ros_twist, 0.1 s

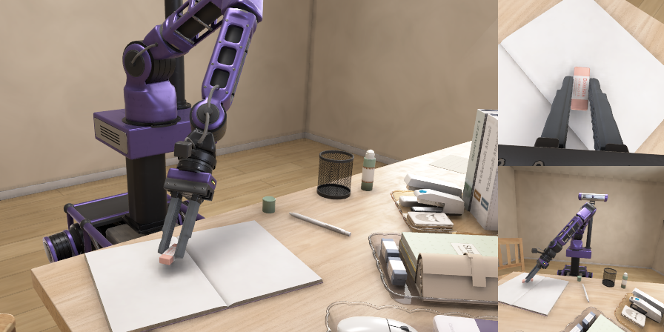R 546 -236 791, 35 -54 -77, -84 -54 -1, 20. Camera 1202 -590 1193, -74 59 -32, 61 79 2

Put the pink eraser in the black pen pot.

twist: {linear: {x: -0.020, y: 0.141, z: 0.185}, angular: {x: 0.00, y: 0.00, z: 0.00}}
gripper: {position: 0.010}
